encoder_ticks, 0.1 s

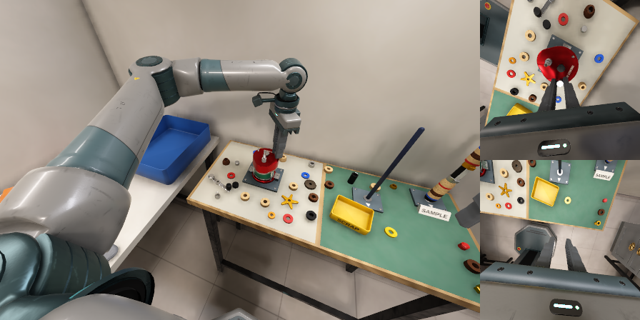R joints 120 52 -91 126 -61 98 71, 435 -247 1047, 0 0 -100, 8 -100 0, 29. L joints 98 30 -93 95 97 -90 -167, 633 136 902, 0 0 -100, 78 62 0, 18. Torso joints 588. Base. Camera 130 36 1319, 66 33 -67, 44 -90 0
3417,2645,1014,3481,1349,3158,2854,29,3167,2392,987,3127,3151,1024,146,18,588,0,0,2048

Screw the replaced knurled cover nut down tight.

3417,2645,1014,3480,1349,3158,2854,29,3167,2392,987,3127,3151,1023,145,0,588,0,0,2048
